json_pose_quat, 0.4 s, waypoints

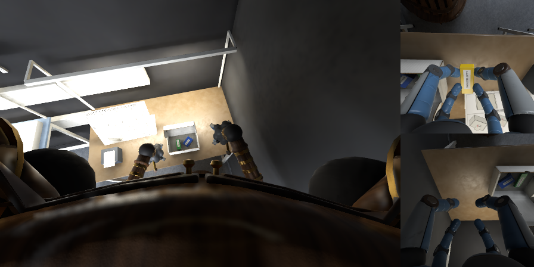R 432 -114 270, 37 7 -93, 50 83 27, 60, tips 0 -40 179, 40 0 179, 0 39 179, -39 0 179. L 319 323 107, 17 12 -98, -86 50 -8, 42, tips 0 32 177, 31 -2 177, 2 -30 177, -30 2 176. Base. Head 2 69. Camera 87 3 1131, 36 1 -93, 3 -100 0
{"right": {"position": [0.432, -0.114, 0.270], "rotation": [0.171, 0.281, 0.940, 0.090], "gripper": 0.060, "thumb": [0.000, -0.040, 0.179], "index": [0.040, 0.000, 0.179], "middle": [0.000, 0.039, 0.179], "ring": [-0.039, 0.000, 0.179]}, "left": {"position": [0.319, 0.323, 0.107], "rotation": [0.103, -0.502, 0.859, 0.012], "gripper": 0.042, "thumb": [0.000, 0.032, 0.177], "index": [0.031, -0.002, 0.177], "middle": [0.002, -0.030, 0.177], "ring": [-0.030, 0.002, 0.176]}, "base": [0.000, 0.000, 0.000], "head": [0.028, 1.199]}

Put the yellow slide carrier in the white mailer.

{"right": {"position": [0.432, -0.115, 0.270], "rotation": [0.171, 0.281, 0.940, 0.091], "thumb": [0.000, -0.039, 0.179], "index": [0.039, 0.000, 0.179], "middle": [0.000, 0.040, 0.179], "ring": [-0.039, 0.000, 0.178]}, "left": {"position": [0.353, 0.232, 0.123], "rotation": [0.126, -0.486, 0.865, 0.022], "gripper": 0.027, "thumb": [0.000, 0.025, 0.174], "index": [0.022, 0.007, 0.173], "middle": [-0.004, -0.022, 0.174], "ring": [-0.023, -0.004, 0.173]}, "head": [0.026, 1.198]}
